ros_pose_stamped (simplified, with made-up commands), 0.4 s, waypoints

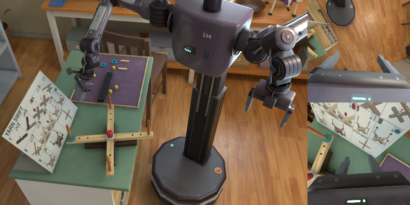R 406 -493 991, 41 -19 -89, -43 -91 0, 53. L 331 359 1329, 0 0 -100, 0 100 0, 110. Base. Camera 1098 418 2084, -58 -38 -72, -56 83 1
right_pose: {position: {x: 0.4057, y: -0.4934, z: 0.9911}, orientation: {x: 0.949, y: -0.212, z: 0.230, w: 0.050}}
right_gripper: {position: 0.0527}
left_pose: {position: {x: 0.3305, y: 0.3591, z: 1.3286}, orientation: {x: -0.001, y: -1.000, z: 0.002, w: 0.001}}
left_gripper: {position: 0.1100}
base: {forward: 0.0000, left: 0.0000, turn_left: 0.000}

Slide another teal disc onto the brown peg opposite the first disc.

right_pose: {position: {x: 0.2706, y: -0.5630, z: 0.9581}, orientation: {x: 0.877, y: -0.420, z: 0.210, w: 0.102}}
left_pose: {position: {x: 0.3304, y: 0.3591, z: 1.3286}, orientation: {x: -0.001, y: -1.000, z: 0.002, w: 0.001}}
base: {forward: 0.0001, left: 0.0001, turn_left: 0.000}
